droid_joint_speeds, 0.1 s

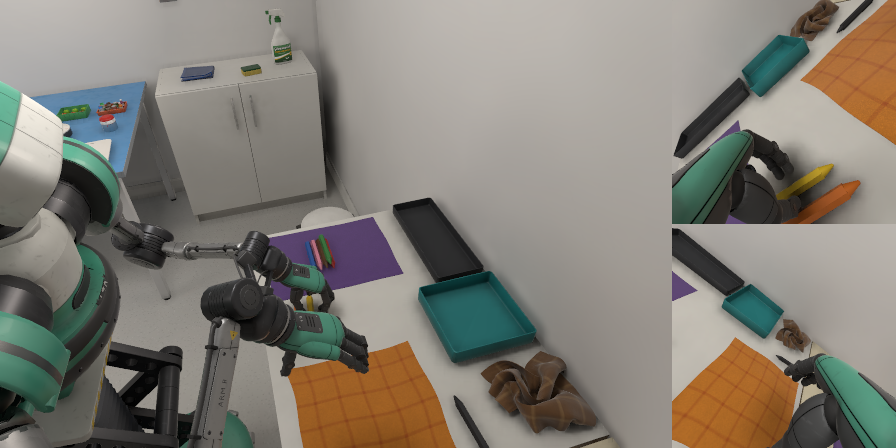R joints 54 50 -44 134 41 -98 60, 444 -143 204, 0 0 -100, 100 0 0, 96, tips 15 -12 123, 21 106 124, 4 106 125, -13 107 122, -28 104 102. L joints 15 26 -30 119 7 -79 33, 464 117 23, 0 0 -100, -100 10 0, 26, tips 15 -26 125, 23 -67 126, 6 -67 125, -10 -40 66, -21 -39 60. Torso joints 237. Base. Camera 403 -542 802, 15 77 -63, 97 -24 -5

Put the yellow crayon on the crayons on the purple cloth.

[0.00, 0.00, 0.00, 0.00, 0.00, 0.00, 0.00, 0.00, 0.000, 0.000, 0.000, 0.000, 0.000, 0.000, 0.000, 0.000, 0.000, 0.000, 0.000, 0.000, 0.000, 0.000, 0.000, -0.04, -0.01, -0.03, -0.07, -0.05, 0.10, 0.02, 0.73, 0.000, 0.000, 0.000, 0.000, 0.000, 0.000, 0.000, 0.000, 0.000, 0.000, 0.000, 0.000, 0.000, 0.000, 0.000, 0.000, 0.000, 0.000, 0.00]
